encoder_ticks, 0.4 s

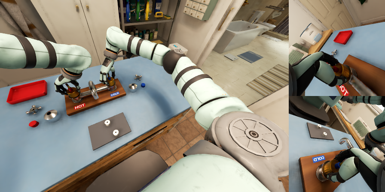R joints 87 40 -63 61 153 -105 -49, 559 -94 90, 0 0 -100, -49 87 0, 35, tips 13 15 104, 21 62 105, 6 63 105. L joints 123 24 -118 76 136 -105 174, 559 85 89, 0 1 -100, -26 -97 -1, 35, tips 14 -15 105, 20 -63 105, 5 -63 106. Torso joints 212. Base. Camera 149 -41 466, 49 -36 -79, -49 -87 8
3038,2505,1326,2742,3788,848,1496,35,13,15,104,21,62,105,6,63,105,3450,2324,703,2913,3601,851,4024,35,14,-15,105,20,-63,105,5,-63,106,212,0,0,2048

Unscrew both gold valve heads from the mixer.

3001,2538,1374,2816,3706,928,1584,42,13,11,105,20,66,106,6,66,106,3448,2364,731,2983,3507,892,3958,41,14,-12,105,20,-67,106,5,-66,106,211,0,0,2048
